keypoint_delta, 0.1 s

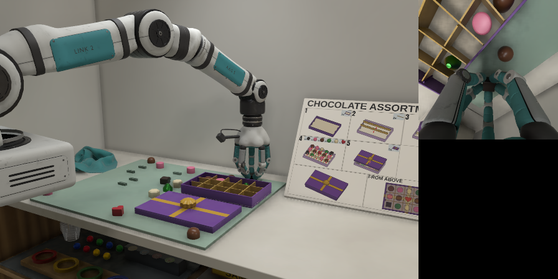R 126 362 1163, 0 100 -1, 66 1 76, 26, tips 0 -20 146, 17 -6 146, 12 16 146, -12 17 147, -17 -6 147. Base. Camera 401, 0 21 98, 100 1 0

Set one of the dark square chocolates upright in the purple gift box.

R500473496509500514492500491t500508496i491504494m492490494r507490494l512504494 B500500500
